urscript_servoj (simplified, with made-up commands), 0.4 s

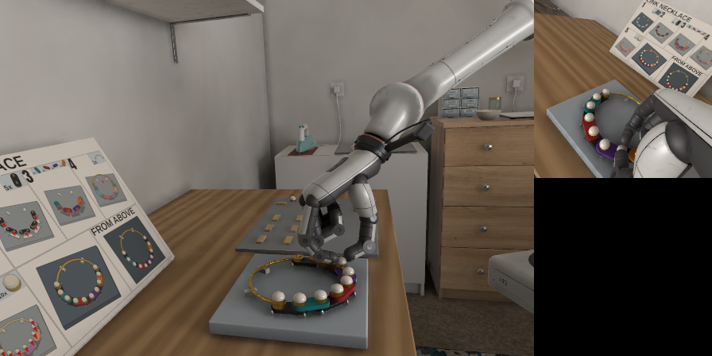R joints 3 -2 123 17 27 -21, 598 47 46, 1 21 -98, 100 -6 0, 2, tips 24 49 155, 26 81 157, 9 64 88, -14 61 79, -31 60 72. Torso joints 343. Base. Camera 812 626 334, -17 -96 -22, -98 18 -6
servoj([0.0488, -0.0343, 2.1428, 0.3000, 0.4688, -0.3658])
rq_move(251)
set_thumb([0.024, 0.049, 0.155])
set_index([0.026, 0.081, 0.157])
set_middle([0.009, 0.064, 0.088])
set_ring([-0.014, 0.061, 0.079])
set_little([-0.031, 0.060, 0.072])
set_torso([0.343])
set_base([0.000, 0.000, 0.0000])

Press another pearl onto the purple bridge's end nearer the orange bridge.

servoj([0.0490, -0.0216, 2.1574, 0.3331, 0.4399, -0.3867])
rq_move(255)
set_thumb([0.025, 0.060, 0.150])
set_index([0.028, 0.071, 0.152])
set_little([-0.030, 0.059, 0.073])
